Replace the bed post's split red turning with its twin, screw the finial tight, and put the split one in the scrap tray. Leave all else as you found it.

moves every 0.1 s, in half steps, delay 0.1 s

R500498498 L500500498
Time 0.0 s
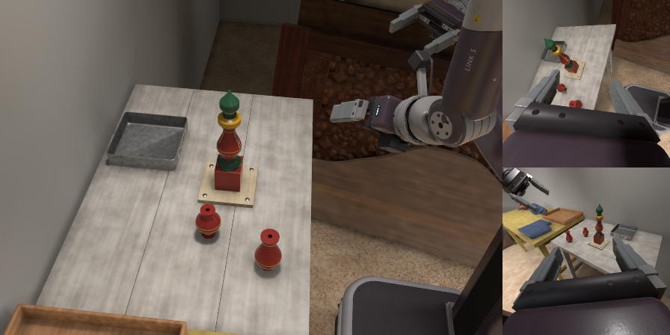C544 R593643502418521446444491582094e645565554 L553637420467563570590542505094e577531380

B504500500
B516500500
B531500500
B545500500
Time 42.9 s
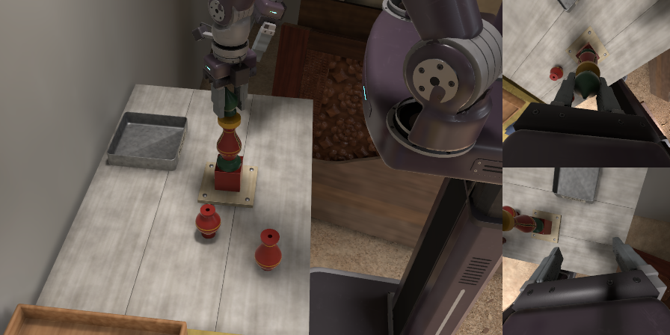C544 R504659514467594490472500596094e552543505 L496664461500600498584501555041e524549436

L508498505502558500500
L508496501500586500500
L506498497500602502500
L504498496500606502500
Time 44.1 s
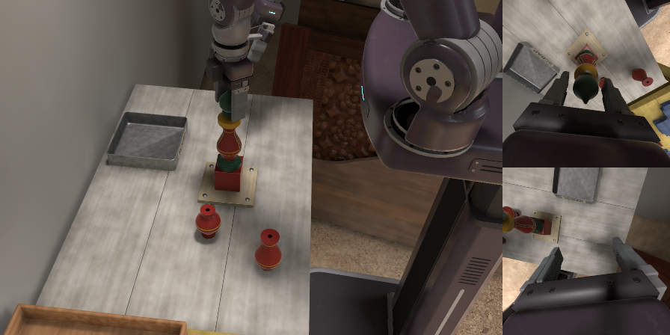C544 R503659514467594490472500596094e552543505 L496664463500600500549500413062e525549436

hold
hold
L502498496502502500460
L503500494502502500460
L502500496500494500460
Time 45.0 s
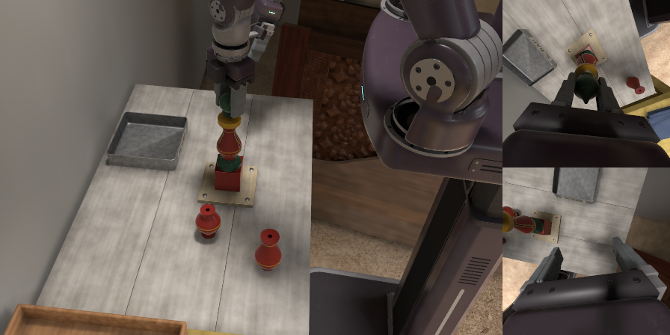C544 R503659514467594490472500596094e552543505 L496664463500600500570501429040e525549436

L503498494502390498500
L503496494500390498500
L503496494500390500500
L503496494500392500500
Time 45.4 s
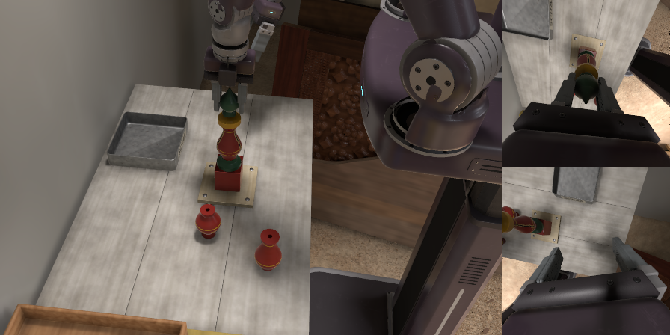C544 R503659514467594490472500596094e552543505 L496664463500600501600500499040e525548436

L505496494500398498500
L505496494500434498500
L503496494498474500500
hold
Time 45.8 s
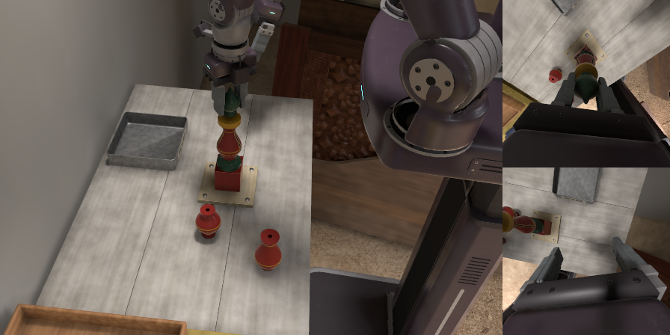C544 R503659514467594490472500596094e552543505 L496663463500600501584500554040e525548435

hold
L504488496
R503498494 L504476496
R500500476500496500500 L504466496
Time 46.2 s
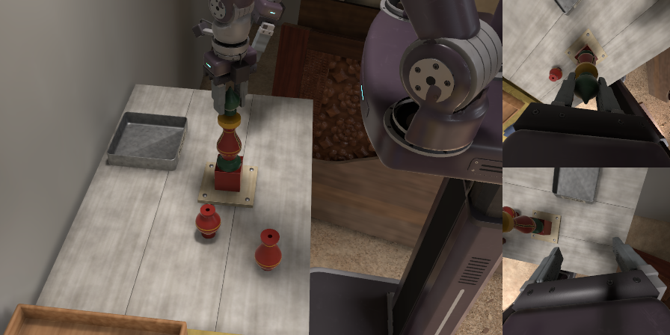C544 R503659514467594490472500596094e552543505 L496662462500600500584500555040e525548435

R495500451500488500497 L500462496
R487502422500480500500 L489460485502498502500
R484504398500476500500 L477464472504492504500
R483504386500474500500 L459478450505484509500
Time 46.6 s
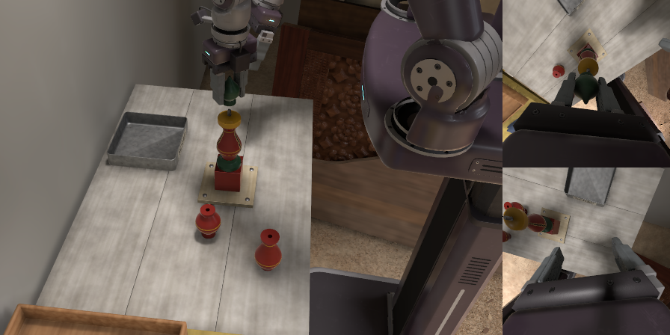C544 R501660503468594487463500593091e551543501 L495654460499600501583501556040e528543433

R483502384500472500495 L442490430507478515500
R483502384498470502500 L434496417508474517500
R483504386498470502500 L432498415508472517500
R484506394498472502500 L432500415506474517500
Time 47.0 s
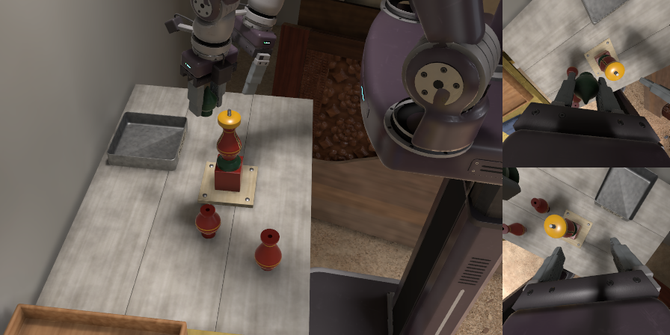C544 R498661479472594482445500583086e547544490 L483653446489599506573504569040e525539423

R487508408498476500500 L432498417506474519500
R492516437498484500500 L431498419506474519500
R495522463498492500497 L437498422506476517500
R500516484498498502497 L452498437505480515500
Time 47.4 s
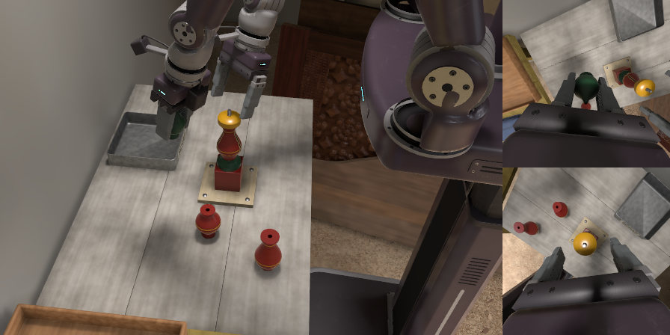C544 R496664463475594478434500575085e542547481 L468653430476597508558507581040e521540413

L466498457503486510500
L482498478501492506500
hold
hold
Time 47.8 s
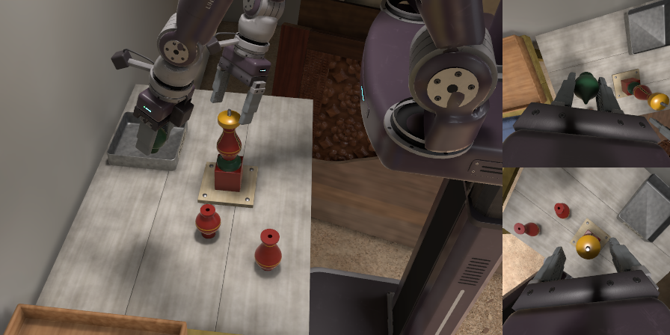C544 R496665461474594477433500575083e542549480 L462653422470595508550509586040e518541408

hold
hold
R502498500
R502498502
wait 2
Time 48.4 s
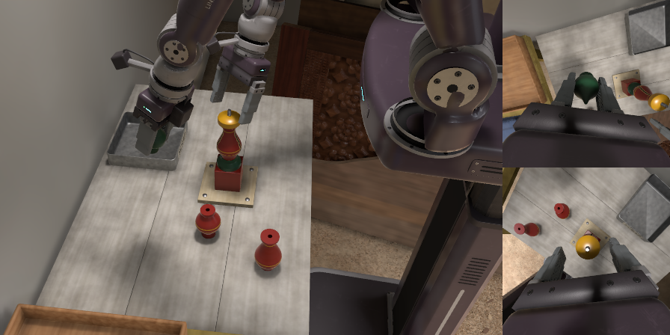C544 R495665462474594477433500575083e542549481 L462653422470595508550509586040e518541408

hold
R502508500
R500518500
R500524500502498500500
R500524500
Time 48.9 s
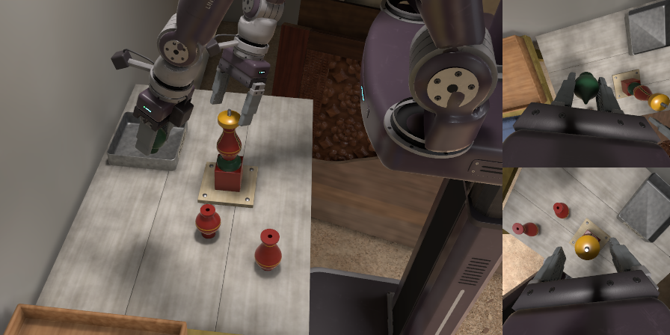C544 R495667462474594477433500575083e542551481 L462653422470595508550509586040e518541408

R500518500500500500500
R502510500
hold
hold
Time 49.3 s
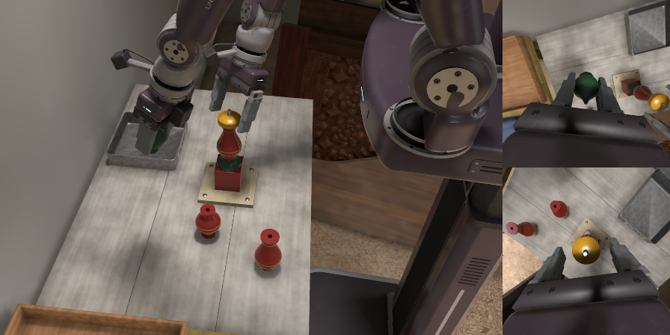C544 R495672462475594477433500574083e541555480 L462653422470595508550509586040e518541408

hold
R500498500500500500460
R500498500500500500460
R502498500500500500460
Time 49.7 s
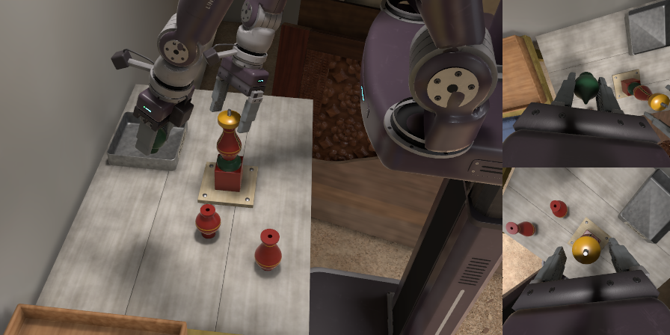C544 R495672462475594477433500574065e541555480 L462653422470595508550509586040e518541408

R502498500500500500490
R502498500500500500490
R502498500500500502490
hold
R502498500500500500500
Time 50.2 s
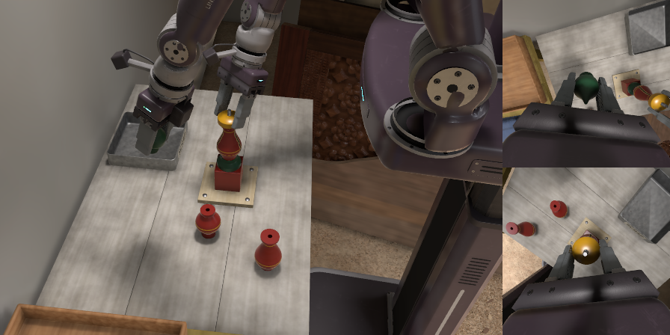C544 R495672462475594477433500574048e541555480 L462653422470595508550509586040e518541408

hold
hold
hold
hold
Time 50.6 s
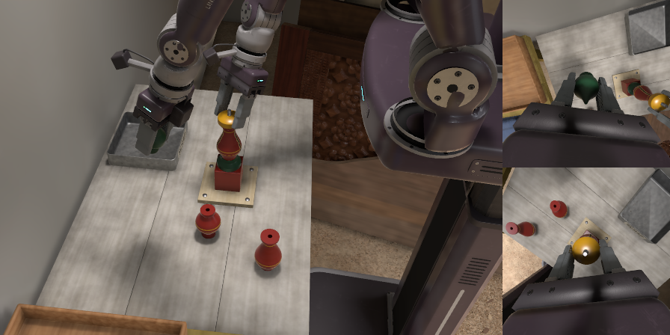C544 R495672462475594477433500574048e541555480 L462653422470595508550509586040e518541408

R504484500
R502470500
R502454500
R502444500
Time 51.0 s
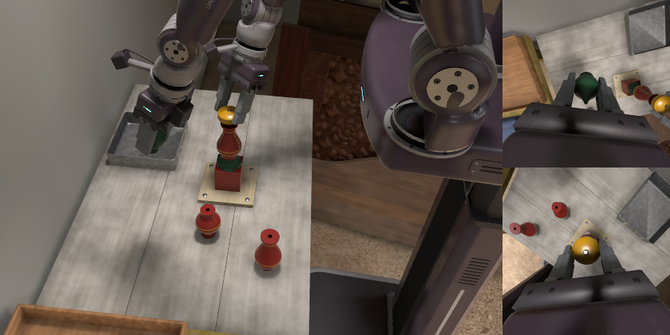C544 R495668462475594477433500574048e541552480 L462653422470595508550509586040e518541408

R504446498
R504458502
R501470514500504500500
R495482532500508500500
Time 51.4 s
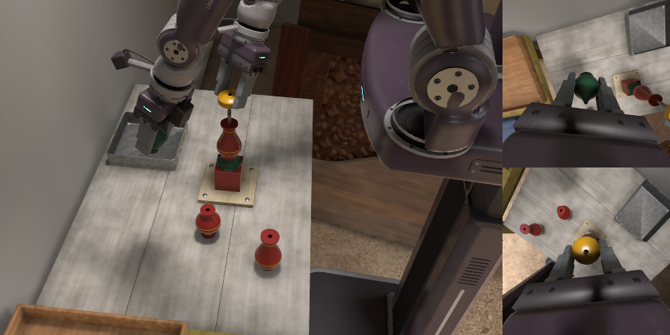C544 R495658462474594477433500574048e543543481 L462653422470595508550509586040e518541408

R490506561500518500500
R486530587500526500500
R484546601500530500500
R484550601502532500500
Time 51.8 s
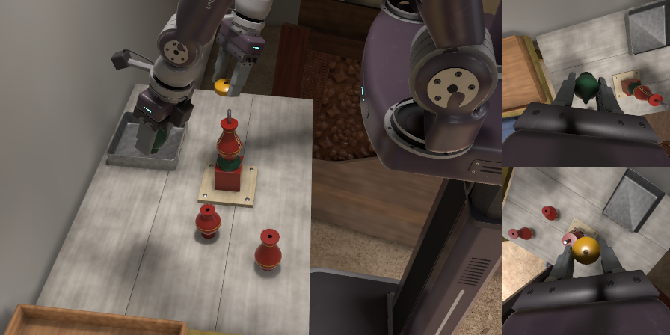C544 R492661476472594480444501583048e542544487 L462653422470595508550509586040e518541408

R485556599502534502500
R485562593502534502500
R488574583502530500500
R489584573502524500500
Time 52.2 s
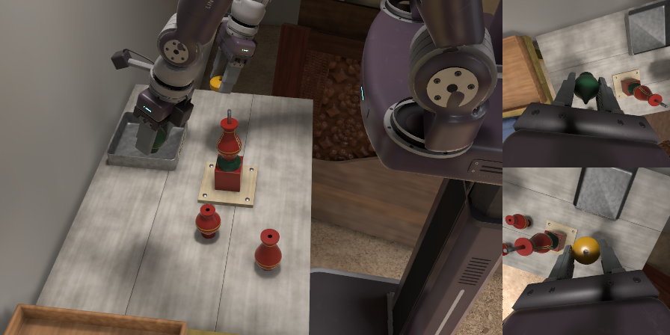C544 R488673496468594487465501594048e539555496 L462653422470595508550509586040e518541408

R493596554502514502500
R497602536502506502500
R500606518
R501608506
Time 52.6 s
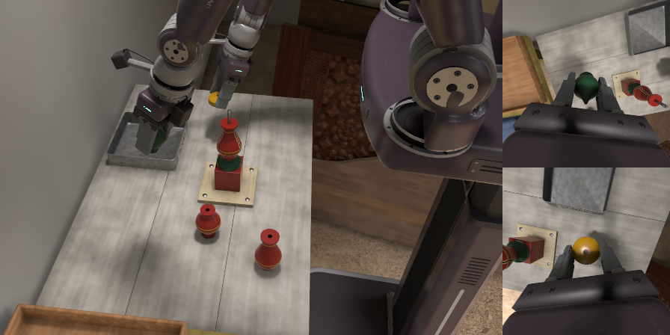C544 R486694506468594490473501596048e535574503 L462653422470595508550509586040e518541408

R502608500
R502602498
R502578498
R502550498
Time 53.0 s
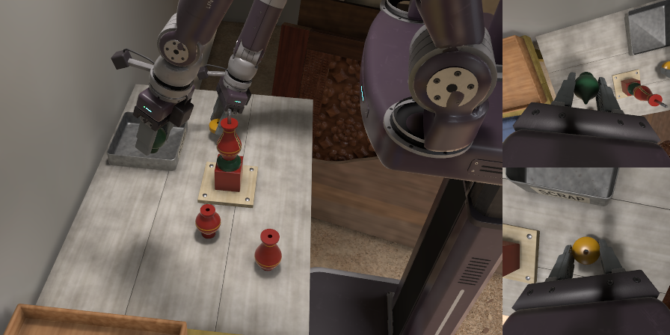C544 R487716506468594490473501596048e534596504 L462653422470595508550509586040e518541408

R502522498
R502506498
hold
hold
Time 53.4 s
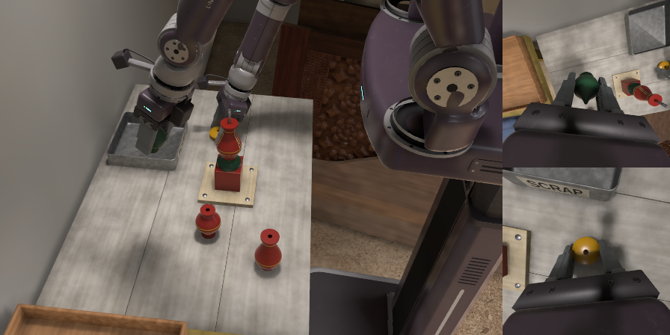C544 R486720506467594491473500596048e534603504 L462653422470595508550509586040e518541408

R502500498500500500524
hold
hold
hold
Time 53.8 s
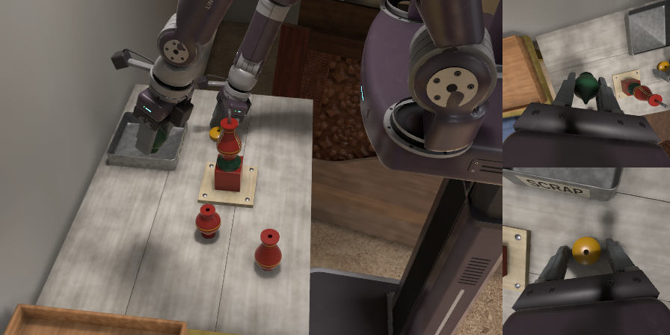C544 R486721506467594491473500596072e534603503 L462653422470595508550509586040e518541408

R502496500
R502484500
R502468500
R500440498
R500414496
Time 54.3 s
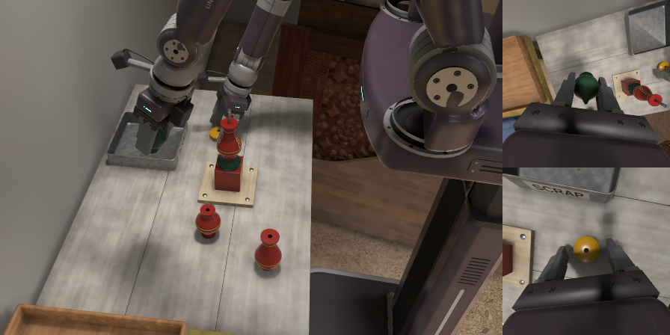C544 R486716506467594491473500596072e535600503 L462653422470595508550509586040e518541408

R503398494
R505392492
R505392488
R504392484
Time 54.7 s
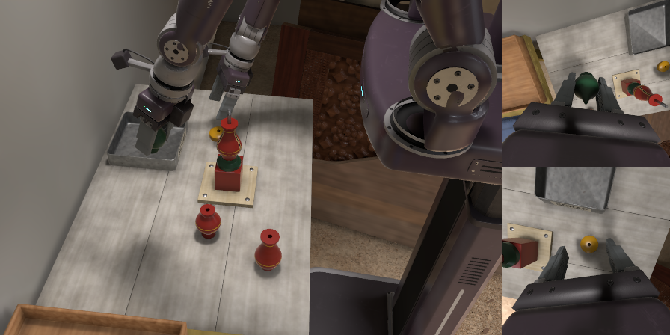C544 R487698506466594491473500596072e536581503 L462653422470595508550509586040e518541408

R504392478
R507394473500498498503
R510398461500490500500
R511404449498480502500
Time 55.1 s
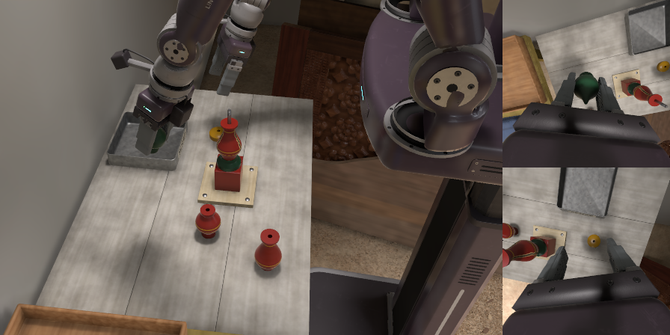C544 R487673501467594491472499596075e538560500 L462653422470595508550509586040e518541408

R513416431498472502500
R514434415498468502503
R515458401496466502500
R518482395496464504500
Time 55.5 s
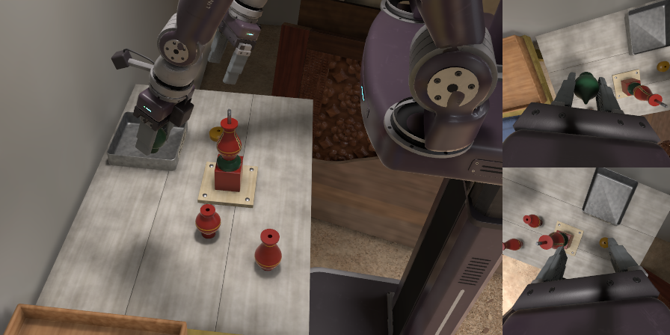C544 R490658486467593484454499589078e543544493 L462653422470595508550509586040e518541408

R517506401496464504500
R516524413496466504500
R513552431498478502500
R509572447498490502503
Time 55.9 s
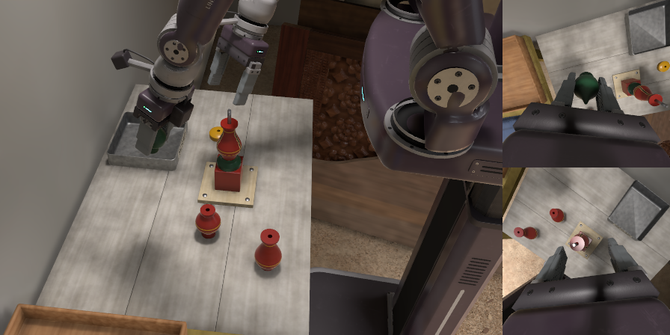C544 R493660467470592475434500576078e545545485 L462653422470595508550509586040e518541408

R507568469 L502498500
R505550486
R504526496
hold
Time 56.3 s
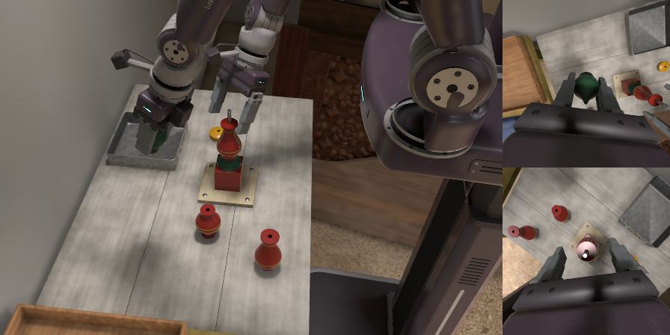C544 R494673461471592473433500574081e544558482 L462653422470595508550509586040e518541408

hold
hold
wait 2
R502514500500500500495
R502530500500500500490
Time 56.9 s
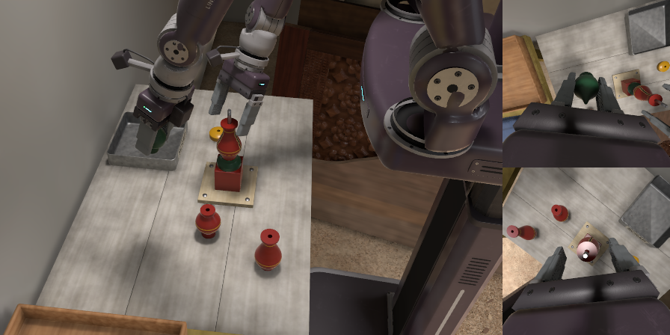C544 R494673461470592473433500574081e545559482 L462653422470595508550509586040e518541408

R502540502
R502538502e486534499
R502528500e486520497
R502512500e492510497
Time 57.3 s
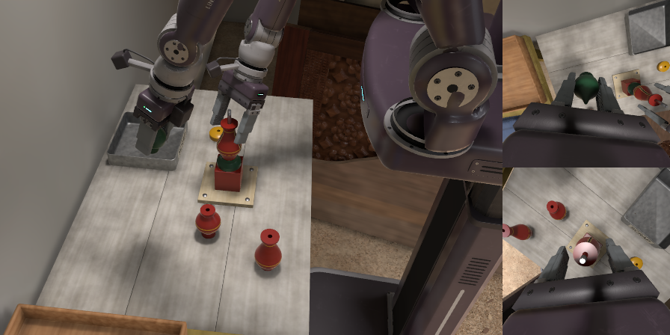C544 R494681461470592473433500574071e543566482 L462653422470595508550509586040e518541408

R502502500e498502500
Re498500500
hold
R502498500500500500460
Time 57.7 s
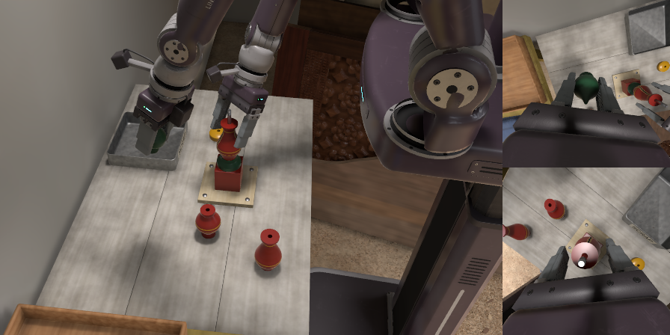C544 R494683461470592473433500574071e542567482 L462653422470595508550509586040e518541408

R502498500500500500460
R502498500500500500460
R502498500500500500460
hold
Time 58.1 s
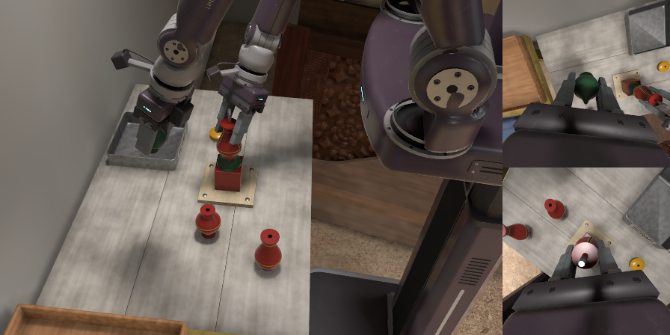C544 R494683461470592473433500574040e542567482 L462653422470595508550509586040e518541408

hold
R502480500
R502460500
R502432500
R502412500
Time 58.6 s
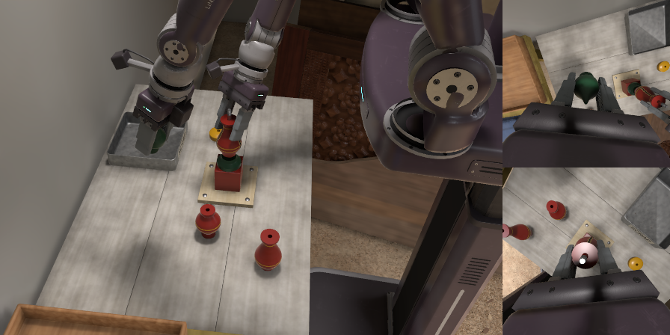C544 R494680461470592473433500574040e542563482 L462653422470595508550509586040e518541408

R502400498
R502398498
R502404498
R502416500
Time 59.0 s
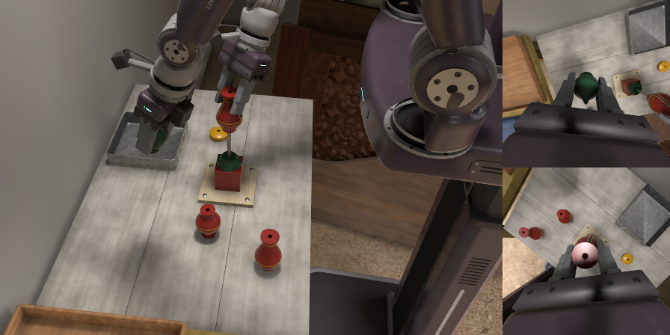C544 R494660461470592473433500574040e545545482 L462653422470595508550509586040e518541408

R502434500
R500452500
R489470507500502500500
R476486518500504500500
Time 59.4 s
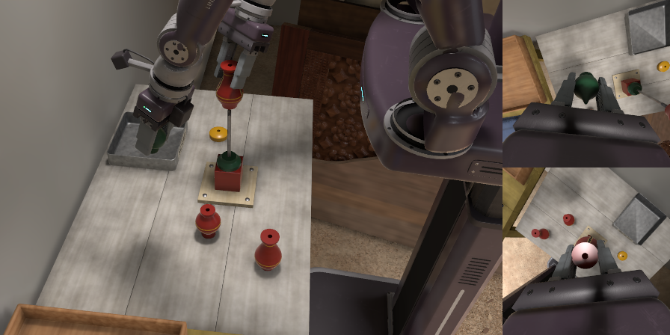C544 R494646461470592473433500574040e547533482 L462653422470595508550509586040e518541408

R459514530500508500500
R442538543500512500500
R433554548502514502500
R431558552502514502500
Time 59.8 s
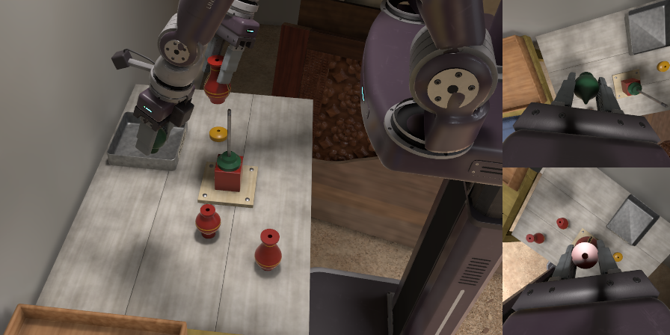C544 R488647465470592474436501577040e540535485 L462653422470595508550509586040e518541408

R433558552500514502500
R431558552500516502500
R431560552502516502500
R431560550502516502500
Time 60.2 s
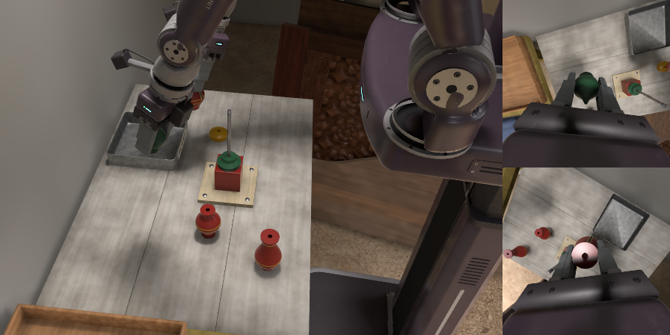C544 R471661477468592478445501583040e527548490 L462653422470595508550509586040e518541408

R431560550500516502500
R433562550500518502500
R435568548502518502500
R438572544502516504500
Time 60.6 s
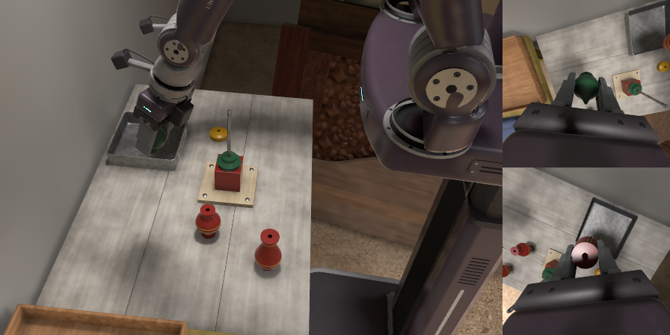C544 R457674487466592482455501589040e515563495 L462653422470595508550509586040e518541408

R446576537
R457582530
R474588518
R489584507
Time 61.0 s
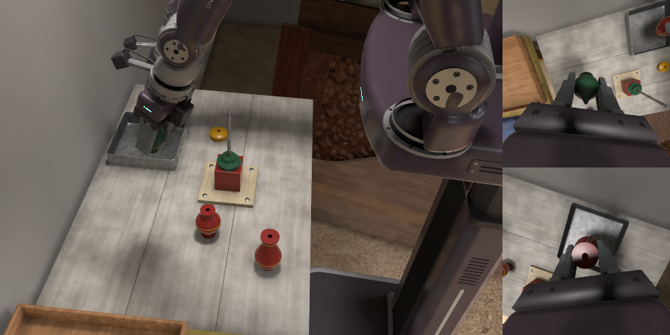C544 R446691495464592484461500592040e509582499 L462653422470595508550509586040e519541408

R500566500
R502544498
R502520498
hold
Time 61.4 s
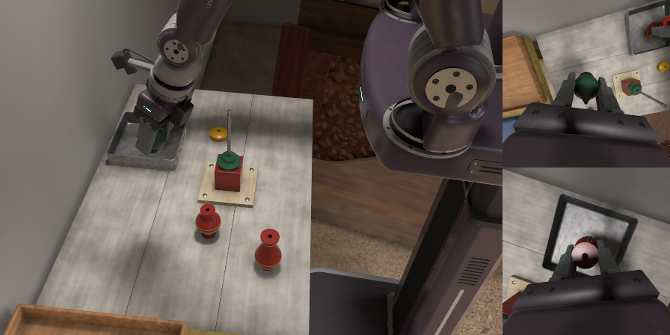C544 R444706496463592485461500592040e508598499 L462653422470595508550509586040e519541408

hold
R502498500500500500521
hold
hold
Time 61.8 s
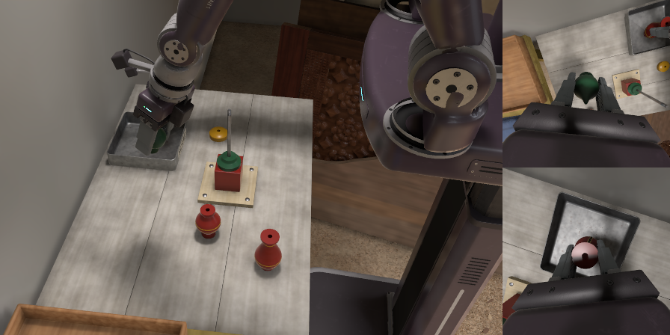C544 R444707496463592485461500592051e508599499 L462653422470595508550509586040e518541408

hold
R504496498
R504486498
R502476498
R502460500
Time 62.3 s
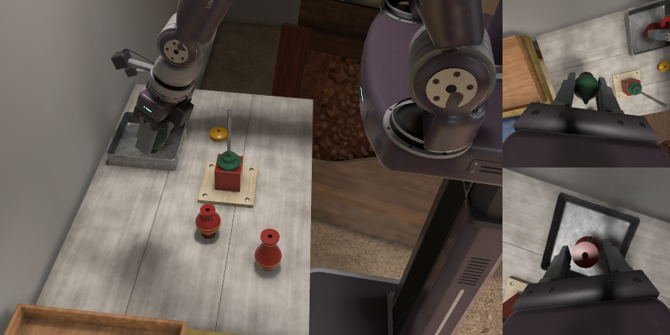C544 R444706496463592485461500592061e508598499 L462653422470595508550509586040e518541408

R504446498
R513428489
R522416476
R539422453500496498500
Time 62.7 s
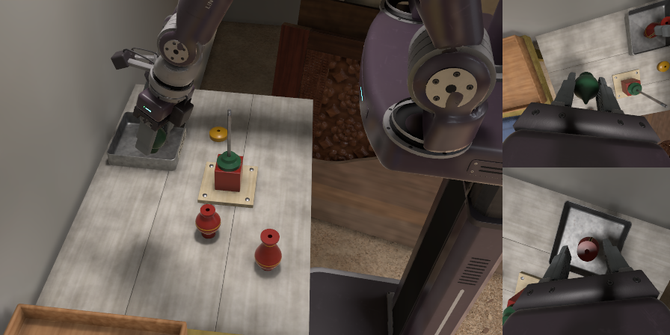C544 R444695495463592485461499592061e508587499 L462653422470595508550509586040e518541408

R554438435500488498504
R564458422500476498500
R570474414500468498503
R575488409498466498500
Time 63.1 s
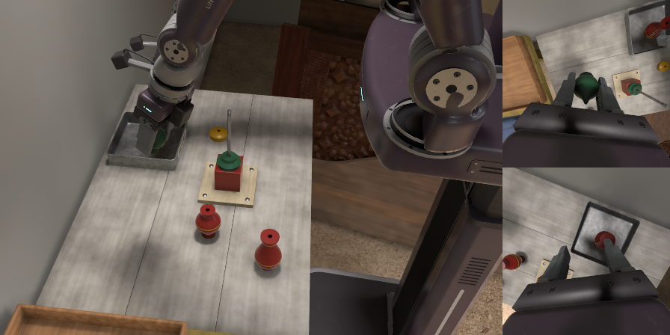C544 R453682484464592482454499589065e513571492 L462653422470595508550509586040e518541408

R575496409498466500500
R575502407498468500500
R575504407500472498504
R575506409500472498500
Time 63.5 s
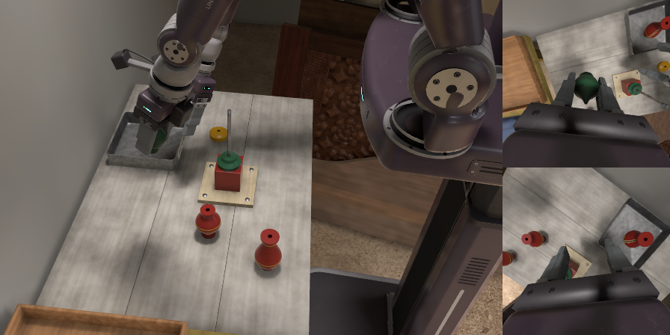C544 R468681465469592474434499575067e521567483 L462653422470595508550509586040e518541408

R573508409498472500500
R573508409498472500500
R577506407498472498504
R498496500504502502500
